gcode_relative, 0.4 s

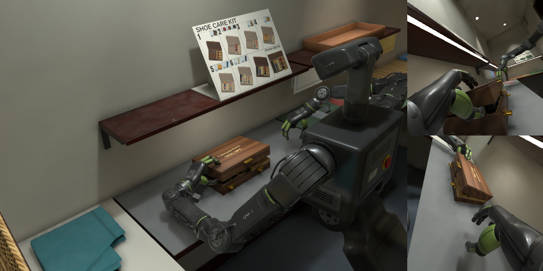R 419 -336 89, 6 8 -100, 63 77 10, 50, tips 15 14 124, 24 79 125, 7 79 125, -10 40 66, -22 38 59. L 494 90 87, -10 -89 -44, -28 45 -85, 54, tips 15 -12 124, 24 -81 125, 7 -81 125, -10 -40 66, -21 -39 60. Base. Camera -369 923 913, 65 -59 -48, -70 -72 -6

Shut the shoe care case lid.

T1 G91 G1 X0.0 Y0.0 Z0.0 A0.0 B0.0 C0.0 S50.6
T2 G91 G1 X0.1 Y4.7 Z-1.9 A0.0 B0.0 C0.0 S52.0
